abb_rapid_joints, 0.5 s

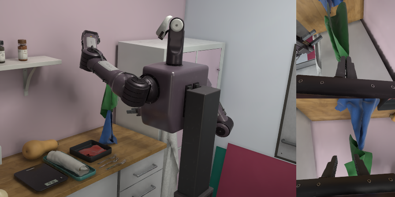R joints -32 20 0 131 -1 -23 18, 491 -226 1096, 95 13 -27, -13 99 0, 40. L joints 106 0 -88 42 -68 37 34, 620 -136 1315, 2 -67 -74, 92 -27 27, 2. Torso joints 878. Base. Camera -739 1156 1708, 60 -75 -27, -77 -64 6
T_ROB_R: MoveAbsJ [-32.1,20.4,0.0,131.1,-1.3,-23.3,18.2], vmax, fine, tool0;
T_ROB_R: g_MoveTo 39.6;
T_ROB_L: MoveAbsJ [106.2,-0.5,-87.7,41.6,-68.4,36.8,33.5], vmax, fine, tool0;
T_ROB_L: g_MoveTo 1.7;
Set_torso [878.3];
Set_base [0.0,0.0,0.0];

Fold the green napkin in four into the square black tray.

T_ROB_R: MoveAbsJ [-32.2,21.2,-0.6,130.5,-0.3,-22.6,18.4], vmax, fine, tool0;
T_ROB_L: MoveAbsJ [106.1,0.2,-88.5,42.9,-67.2,37.1,34.5], vmax, fine, tool0;
T_ROB_L: g_MoveTo 2.9;
Set_torso [898.0];
Set_base [0.0,0.1,0.0];
